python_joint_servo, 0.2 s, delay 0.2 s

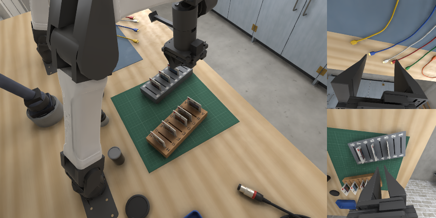R joints 21 27 75 78 90 93, 412 -120 922, -1 0 -100, 95 30 -1, 15. L joints 1 25 78 78 91 1, 397 295 926, -1 2 -100, 1 100 2, 75. Camera 190 -535 1340, 22 55 -81, 87 -48 -9
right.servo_j([0.360, 0.471, 1.315, 1.365, 1.568, 1.628])
right.gripper.move(0.015)
left.servo_j([0.021, 0.433, 1.356, 1.358, 1.588, 0.016])
left.gripper.move(0.075)

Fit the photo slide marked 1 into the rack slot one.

right.servo_j([0.176, 0.244, 1.621, 1.284, 1.571, 1.440])
